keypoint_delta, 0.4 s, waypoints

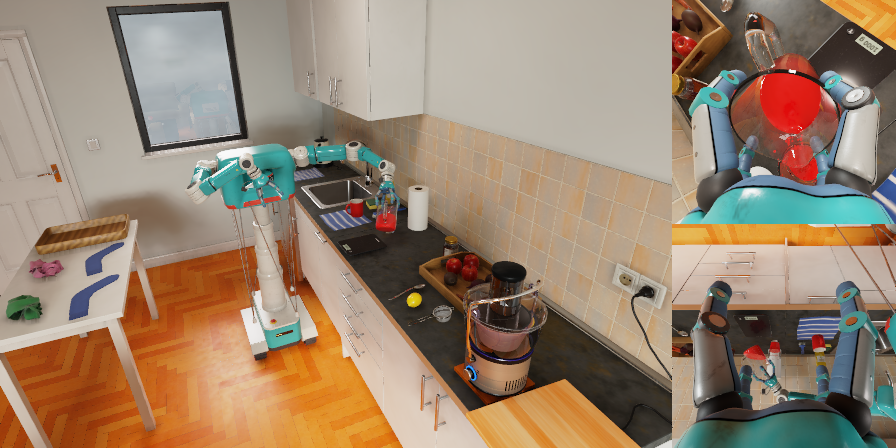R -369 734 1929, 41 90 15, 35 -31 88, 126, tips 0 -73 123, 72 0 123, 0 72 123, -72 0 123. L 219 848 2003, -7 74 -67, -94 -27 -20, 101, tips 0 56 124, 57 0 124, 0 -58 123, -59 0 123. Base. Camera 1046, -2 43 90, 100 6 0

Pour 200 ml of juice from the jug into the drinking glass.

R498500500502499500501500500 L491471469516525521490506519t499475498i456500493m490552489r554500489 B500500500
